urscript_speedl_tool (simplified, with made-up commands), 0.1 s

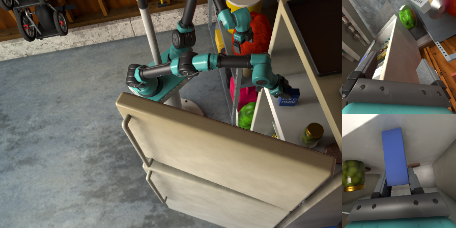R 403 1276 798, 71 70 -9, 13 0 99, 39. L 239 1305 1145, 12 98 -13, 72 0 69, 94. Camera 1742, -11 87 49, 99 13 0

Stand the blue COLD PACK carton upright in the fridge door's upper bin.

right: speedl(in_tool([0.000, 0.000, 0.000, 0.00, 0.00, 0.00]), a=5)
right: rq_move(157)
left: speedl(in_tool([0.000, 0.000, 0.000, 0.00, 0.00, 0.00]), a=5)
left: rq_move(1)
